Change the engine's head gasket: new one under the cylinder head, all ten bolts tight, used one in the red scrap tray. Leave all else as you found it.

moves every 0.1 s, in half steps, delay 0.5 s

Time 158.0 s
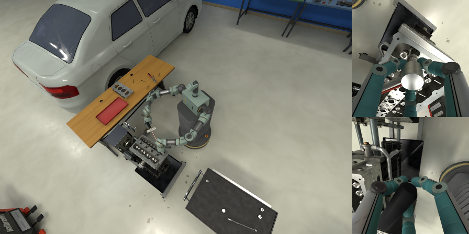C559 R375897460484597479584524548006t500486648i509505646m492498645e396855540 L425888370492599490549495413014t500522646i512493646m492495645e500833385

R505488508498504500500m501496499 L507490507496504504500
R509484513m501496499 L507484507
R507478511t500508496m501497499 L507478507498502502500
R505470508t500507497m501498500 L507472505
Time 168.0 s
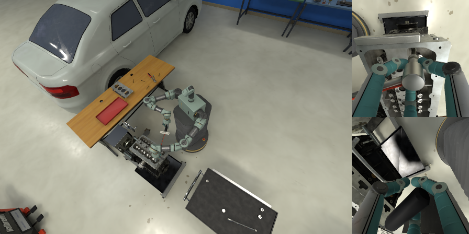C559 R431901454481597485598517487016t500490646i509505646m488525649e386837504 L414885354494599490485489402014t500523646i512495646m492495645e486835372

R437494511498500500500m512445486 L502496502502490500500
R433492509498500498500m513442484 L502496500502490500500
R431494509498502498500m515439481 L502496500502490500500
R431494509498500498500m516437479 L502496500500488500500
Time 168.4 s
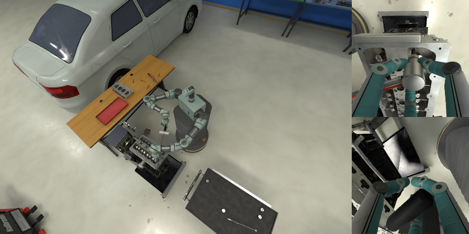C559 R427901454480597485598519494020t500490647i509505646m488532649e385838509 L414885354493599490490489401015t500523646i512496646m492495645e486835372

R432492507498500498500m517436477 L502496500500488500500t501466479i467523467m526525471
R432492507498500498500m516436476 L502496500500488500500t501466479
R432492507498500498500m516437476 L502496502500488500500t501466479
R433492509496500498500 L502496502500488500500t501466479
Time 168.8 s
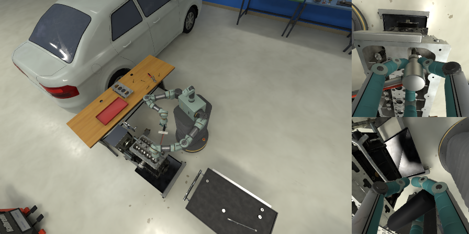C559 R422900454480597485598521500022t500490647i509505646m489534648e384839513 L414885354493599490495490401015t500523646i512496646m492495646e486835372

R430492507496500498500i498501500 L502496502500488500500t501466479
R428490505498498498500 L502496500502488500500t501466480m526526471
R424490504498498500500m514438476 L502496500502488500500t501466480i467522468
R418488503498496500500i497501499 L502496500502486500500t501466480
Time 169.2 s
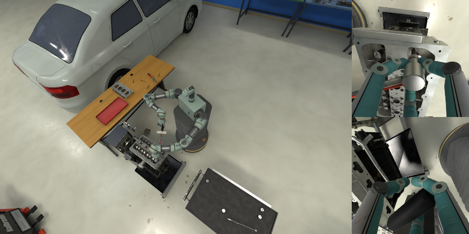C559 R417900454480597484598521505020t500490647i510505647m493532647e383841518 L413885354493599490501490400015t500523646i512496646m492495645e486834372

R414488501498494500500i496501499m513439476 L500496502502484500500t501466480
R407486500498492500500 L500496502502482502500t501466480
R403484498498492502500i495502499e499520532 L500496502502482502500t501466479
R397482495498490502500e501524526 L500496502502480502500t501466479
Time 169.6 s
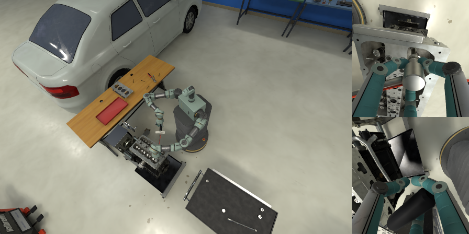C559 R411899454481597484597521509019t500490647i511504647m494531646e382842523 L413885354493599490507490401015t500523646i512496646m492495645e486834372

R394482491500488502500i494502499e500520520 L500496500502480502500t501466479
R388480488500486502500i493502498 L500496500502478502500t501466479
R386480484500486502500 L500496500502476502500t501466479m525526471
R381478478500484504500i492502498 L500496502502474502500t501466479
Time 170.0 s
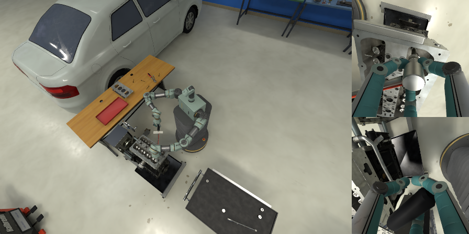C559 R402898453482597483596522518018t500490647i511504647m496529645e382845528 L413885354493599491516492402015t500523646i512496646m492495645e486834372

R378476472500484504500i491503497m510441478 L500496502502472504500t501466480
R378476467500482504500 L500496502502472504500t501466480
R377474461502480504500i490503497 L502496500502470504500t501466479i467521469m526526471
R376472453502478504500i489504497 L500496500504470504500t501466479
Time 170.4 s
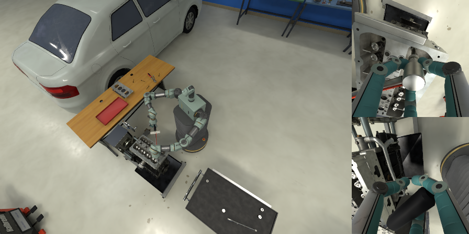C559 R391897452482597482593523528018t500490647i512505648m497528645e382848530 L413885354492599491525493403015t500523646i512496646m491495645e486833372

R380472448502478504500i489505497m508443479 L500496500504468504500t501466479
R392472449502480504500i488504497 L500496500504470504500t501466479
R408474451502482502500m508455479 L500496502502474504500t501466479m526526471
R429476459502488502500i495500498m509464480 L502496502502482504500t501466479
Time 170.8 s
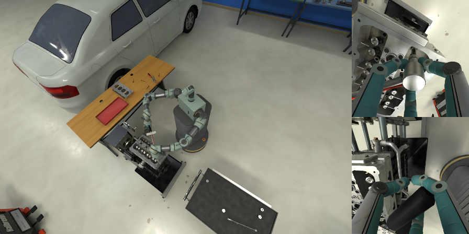C559 R376895447482596480588525541017t500490647i512504647m499527644e382849528 L413885354492599491539495408015t500524646i512496646m491496646e486833372

R449478469500492500500i501498500m509471482 L502496502502486502500t501466479i469522470
R468480481t500504499i504499501m507472484 Lt501465479
Rt500506498i504498501m506473485 Lt501465479
Ri503497500m505474486 Lt501465479
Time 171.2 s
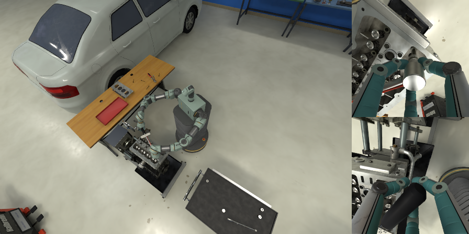C559 R356892437483596479578526557001t500489647i507508647m497501643e383850515 L413885353491599491557498418015t500524646i510495645m490497646e487832372

Rt500507497i502498500m504475487 Lt501465479
Rt500508497m503476488
R494486501t500509496m502477489 L502496502500500502500
R507488511498510498500m501477490 L505496506498506502500
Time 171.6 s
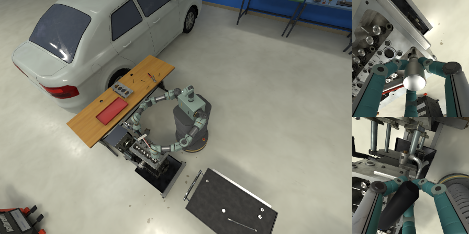C559 R349891433484596479573526563004t500485648i506508646m496496643e385849509 L413884353491599491563499422015t500524646i510495645m490497646e487832371

R522488522498516498500t500509495m501478490 L507492507494510505500
R522482522m500479491 L507486507
R514474515t500510495m499480492 L507480507t501465479i471523471
R505466508m497482493 L507474507500502500500
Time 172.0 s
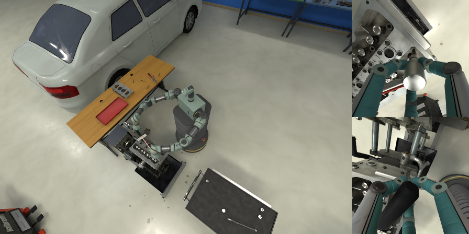C559 R349890432484596478573526563003t500487648i509505647m495497644e385849509 L413884353491599491563499422015t500524646i510495645m490497646e487832371

R505464508500506496500t500512495m497485495 L507472507
R518474516500508496500t500513494m496488496 L507474505500506500500t501465478m529524470
R533486525498514496500t500514494m496489497 L506478503498510500500
R550496535498518498500t500514493m495491498 L506486503498514498500
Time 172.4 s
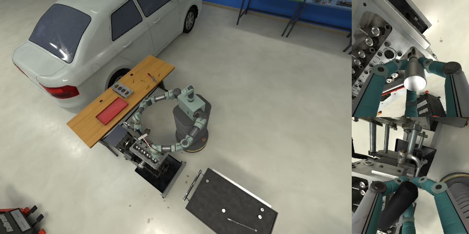C559 R352890435483596479576527559004t500486648i509505647m495496643e384849513 L413884353489599489560498420015t500524646i510495645m489497646e490832370

R560500538498522496500t500514493m494492499 L506490503498518498500
R571506543498524496500t500514493m494492500 L504494504498520496500
R579508544497526494500t500514493m492491500 L504494504498524498500
R591510547497528494500m492492500 L504494504498526496500t501465479i472524472
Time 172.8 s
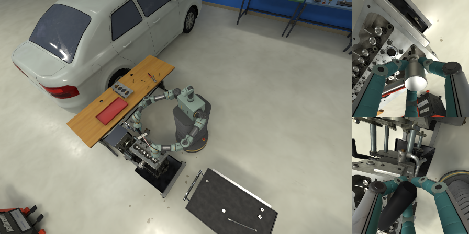C559 R354886437484596479578526557005t500486648i509505647m494496643e383846514 L413881354489599490558498418015t500524646i509495645m489497646e490830370

R603512546495532494500t500513494m493492500 L504494504498530496500e491502507
R615512544495534494500m494492500 L506494503498532496500
R625514541495538494500m496492500 L506494503496534496500
R633514536497538492500t500509496 L506494503496536496500
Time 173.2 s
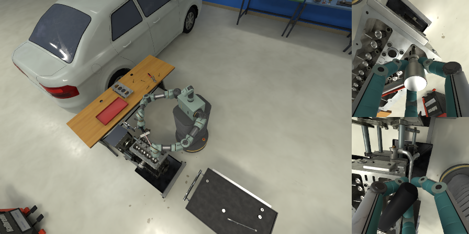C559 R365888444482596480585526546004t500489646i509505647m491498644e382846525 L414880354489599490547496412015t500524646i509495645m489497646e490830370

R636514530497540492500m498492499 L506496503495536494500
R637514522497540492500t500508497m499492499 L506496501497536494500
R638512514495540492500m500492498 L506496501497536494500
R640510508495540492500t500507497m501492498e511468412 L506494501498536496500i473524473m530523470
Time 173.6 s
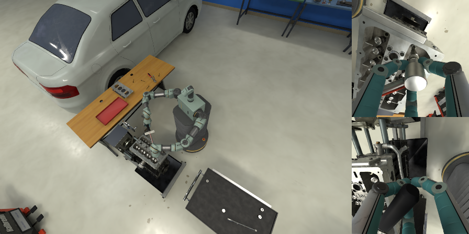C559 R381890451481596480592525532004t500493645i509505647m488500646e382845531 L414880355490599490532494405015t500524646i510495645m489497646e490830370

R639510502495538492500t500506497m502492498 L506494503496536496500
R638510494497538492500m502493498 L506494503496536496500
R633508488497538492500t500505497m503493497 L506494501496534496500
R609504487497532494500m503494497 L506494501498528496500
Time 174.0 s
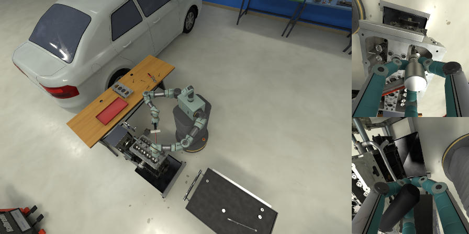C559 R403894455480596482597522510004t500493646i509505647m487502648e382840529 L414880355491599490510491401015t500524646i510495645m489497646e490831370

R581500487498524496500t500504497m504494497 L506494501498520496500
R553498492498516496500t500504498m504495497 L504494502498514498500
R540498496498512496500t500503498m504496497 L500492504498510500500
R524498499t500503499m505496497
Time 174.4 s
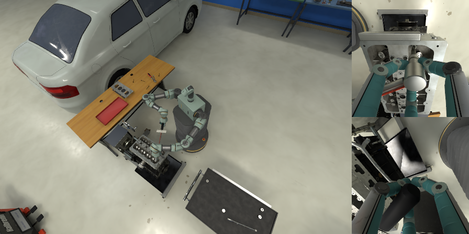C559 R427896455480597484598518488004t500493646i509505647m488502648e384833512 L415880355491599490488489401015t500524646i510495645m489497646e490832370

Rt500502499m505497498 L502492502500502500500
hold
Rt500501499m505497498
Rm505497498 L502494502
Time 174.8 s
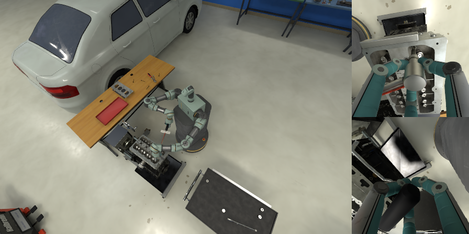C559 R440897452480597486595517475003t500493645i509505647m489502647e392826493 L415880355492599490475488404015t500524646i510495645m490497646e490833370

R500496504m504498498 Lt500465478i474525473m530523469
R500504504t500501500 L502500502
R500510502498502502500m503498498 L502504500498500502500
R500514500m503498498 L502508500
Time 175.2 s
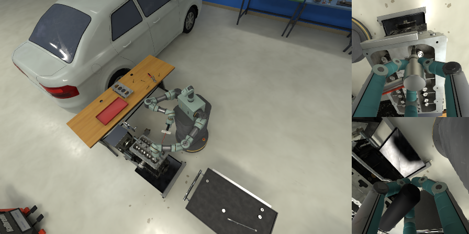C559 R443897452480597486595516473003t500491646i509505647m491503647e394825490 L415880355492599490473488404015t500524646i510495646m490497646e490833370

R500512500e494524501 L502506500
R500508502m501499499e492526505 L504504502
R500506502 L502502502
R500504502m500499500 L502502502
R500506502t500501499 L500504502
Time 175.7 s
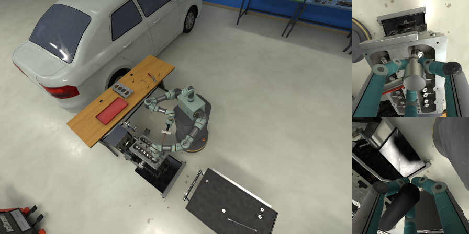C559 R442899451479597486595516472003t500490647i509505647m493504646e394827489 L415881355491599490473488404015t500524646i510495646m490497646e490834369

R502508502m499498500 L500506502
R500508502 L500506502
L502502502
L502498502
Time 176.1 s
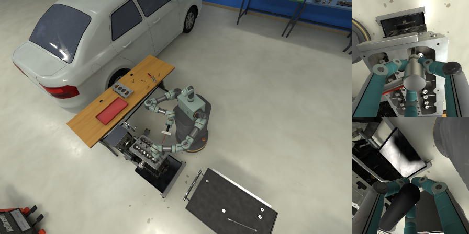C559 R442901451479597486595516472003t500490647i509505647m493505646e393829489 L415883354491599489473487404015t500524646i510495646m490497646e490835369

Rm499498500 Li475525474
hold
hold
R481496508500494500500 L500498502500494498500
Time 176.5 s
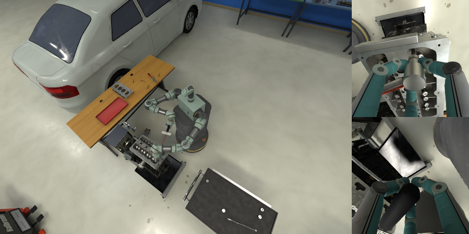C559 R442903451479597486595516472004t500490646i509505647m492505646e393832489 L415885354491599489473487404015t500524646i510495646m490497646e490836369

R461494512500488500500 L498496504500488498500
R441492516500484502500m499497500 L496496504500482496500
R435492517500482502500t500500501 L494496505500480496500
R427492516502482502500t500499501m501492499 L496496502502480498500
R419490514502482502500m501485498 L498496500502480500500
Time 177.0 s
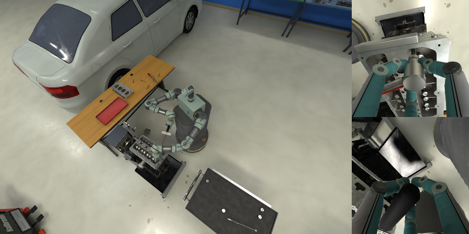C559 R442903451479597486595516473004t500490646i509505647m492506646e393832489 L415885354491599489474487404015t500524646i510495646m490497646e490836369

R409490514500484502500m502479497 L498496500502478502500
R403490512500482504500m503475496 L498496500502476502500
R396488509500482504500m504473495e478536597 L498496500502474504500
R392486503500480504500m505472493 L500496500502474504500
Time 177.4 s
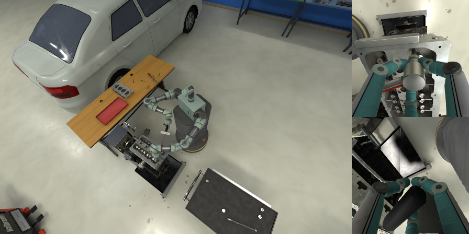C559 R434903453480597484597517483011t500491646i509505647m490518648e388834498 L414885354493599488483487402015t500524646i511496646m491496645e488836371

R387484500500478504500m505473493 L500496500502474504500
R383484496500476504500m504475493 L498496500502472504500
R378480491500474504500m504479493 L498496500502470504500
R376478485502474504500m503482493 L498496500502468504500
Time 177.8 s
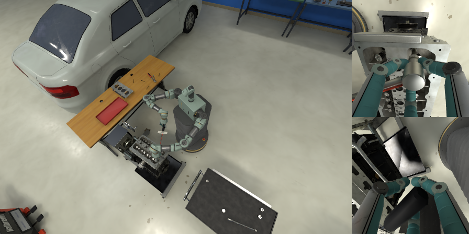C559 R422902455481597484598519496012t500490647i509505647m489519649e384838512 L414885354494599489495489401015t500523646i512496646m491496645e487835372

R377476479502472504500 L498496500502470504500
R378476472503472506500m501486495 L498496500502470504500
R382476466501470506500m501488496 L498496500505470506500
R385476462501470506500m500490497 L500496500505470506500
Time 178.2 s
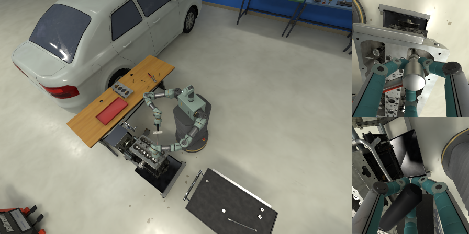C559 R402900454481597482597521513003t500490647i509505647m493503646e382844528 L413885354493599489514491401015t500524646i511496646m491496645e487834371

R391474457500470504500t500504498 L498496500505470506500
R397474453502470504500m499492498 L498496500503470506500
R402474450502472504500 L498496500503470506500
R410474447501472506500t500506498m498493499 L500496500503470506500
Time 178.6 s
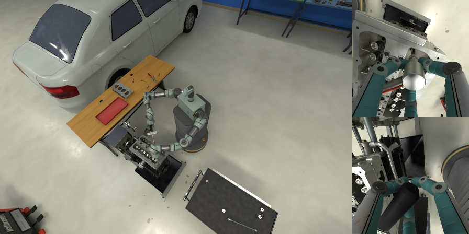C559 R384897451482597481593523529004t500488648i509505647m493500644e382846531 L413885354493599489530492405015t500524646i511496646m491497645e487834372

R429478455501478506500t500506497m498494499 L500496500502478504500
R451482469500484504500t500507497m498495499 L500496502502484502500
R472486481500492502500t500507497m498496499 L500498502500492502500e493494507
R483486488498496502500t500507497m498496500 L500498502500494502500e493496507
